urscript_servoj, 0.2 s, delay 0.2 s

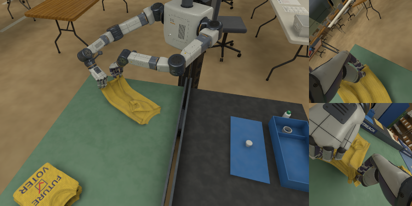R joints 69 30 -62 52 102 -83 -78, 645 -199 906, 0 0 -100, -5 100 0, 2, tips 15 34 124, 21 51 126, 4 51 126, -13 47 122, -28 49 109. L joints 74 -1 -86 70 85 -53 -19, 509 -207 907, 1 0 -100, -6 100 0, 2, tips 16 -35 125, 21 -52 126, 7 -51 125, -13 -48 122, -28 -49 109. Torso joints 703. Camera 1187 727 1769, -52 -46 -71, -66 75 0
servoj([1.1998, 0.5275, -1.0891, 0.9132, 1.7733, -1.4420, -1.3564]) # right
rq_move(249) # right
set_thumb([0.015, 0.034, 0.124]) # right
set_index([0.021, 0.051, 0.126]) # right
set_middle([0.004, 0.051, 0.126]) # right
set_ring([-0.013, 0.047, 0.122]) # right
set_little([-0.028, 0.049, 0.109]) # right
servoj([1.2945, -0.0255, -1.4968, 1.2303, 1.4775, -0.9282, -0.3343]) # left
rq_move(251) # left
set_thumb([0.016, -0.035, 0.125]) # left
set_index([0.021, -0.052, 0.126]) # left
set_middle([0.007, -0.051, 0.125]) # left
set_ring([-0.013, -0.048, 0.122]) # left
set_little([-0.028, -0.049, 0.109]) # left
set_torso([0.703])

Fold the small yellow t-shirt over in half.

servoj([1.2109, 0.5209, -1.0853, 0.9323, 1.7694, -1.4471, -1.3242]) # right
rq_move(255) # right
set_thumb([0.021, 0.077, 0.100]) # right
set_index([0.018, 0.024, 0.112]) # right
set_middle([0.005, 0.037, 0.119]) # right
servoj([1.3097, -0.0008, -1.4855, 1.2640, 1.4864, -0.9532, -0.3221]) # left
rq_move(255) # left
set_thumb([0.021, -0.079, 0.100]) # left
set_index([0.019, -0.027, 0.113]) # left
set_middle([0.005, -0.039, 0.119]) # left
set_ring([-0.013, -0.047, 0.122]) # left
